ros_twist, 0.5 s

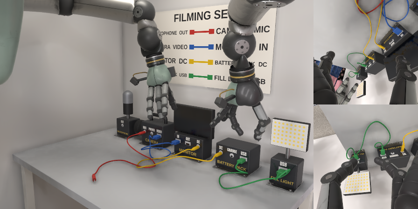R 668 -79 174, 26 2 -97, -9 100 0, 34, tips 0 -27 146, 23 101 131, 0 26 148, -23 100 132. L 586 174 195, 17 -19 -97, 77 63 1, 126, tips 0 76 145, 23 -102 129, 0 -73 147, -23 -103 129. Base. Camera 65 -567 395, 53 82 -20, 84 -54 0

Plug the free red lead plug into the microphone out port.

right_twist: {linear: {x: 0.000, y: 0.000, z: 0.000}, angular: {x: 0.00, y: 0.00, z: 0.00}}
right_gripper: {position: 0.126}
right_thumb: {thumb_x: 0.000, thumb_y: -0.071, thumb_z: -0.008}
right_index: {index_x: 0.000, index_y: 0.000, index_z: 0.000}
right_middle: {middle_x: 0.000, middle_y: 0.072, middle_z: -0.007}
right_ring: {ring_x: 0.000, ring_y: 0.004, ring_z: -0.002}
left_twist: {linear: {x: 0.000, y: 0.000, z: 0.000}, angular: {x: 0.00, y: 0.00, z: 0.00}}
left_gripper: {position: 0.126}
left_thumb: {thumb_x: 0.000, thumb_y: 0.000, thumb_z: 0.000}
left_index: {index_x: 0.000, index_y: 0.000, index_z: 0.000}
left_middle: {middle_x: 0.000, middle_y: 0.000, middle_z: 0.000}
left_ring: {ring_x: 0.000, ring_y: 0.000, ring_z: 0.000}
cmd_vel: {linear: {x: 0.000, y: 0.000}, angular: {z: 0.000}}
